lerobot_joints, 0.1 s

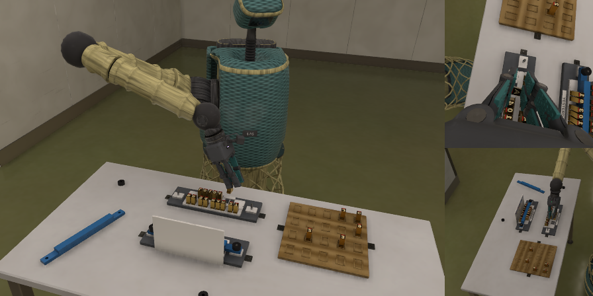R joints 139 49 50 133 109 45 7, 565 -89 990, 20 39 -90, 90 -43 1, 18. Torso joints 543. Base. Camera 1622 -180 1703, -87 4 -49, 3 100 2
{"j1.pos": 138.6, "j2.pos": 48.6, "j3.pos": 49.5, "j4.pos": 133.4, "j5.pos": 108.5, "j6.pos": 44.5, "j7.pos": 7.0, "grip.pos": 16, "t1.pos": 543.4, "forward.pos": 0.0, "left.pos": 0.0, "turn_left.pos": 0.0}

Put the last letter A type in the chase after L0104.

{"j1.pos": 136.8, "j2.pos": 50.3, "j3.pos": 50.7, "j4.pos": 133.1, "j5.pos": 111.2, "j6.pos": 46.2, "j7.pos": -1.7, "grip.pos": 0, "t1.pos": 543.5, "forward.pos": 0.1, "left.pos": 0.0, "turn_left.pos": 0.0}
